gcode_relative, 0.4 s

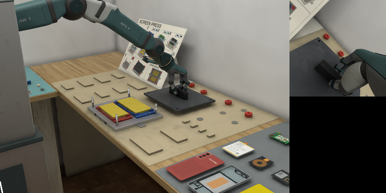R 38 -756 46, -4 -2 -100, 0 -100 2, 12, tips 15 34 124, 24 61 125, 6 61 125. Base. Camera -1077 77 568, 80 -48 -36, -53 -85 -3

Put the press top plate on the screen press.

G91 G1 X0.7 Y10.8 Z44.9 A0.0 B0.0 C0.0 S0.0
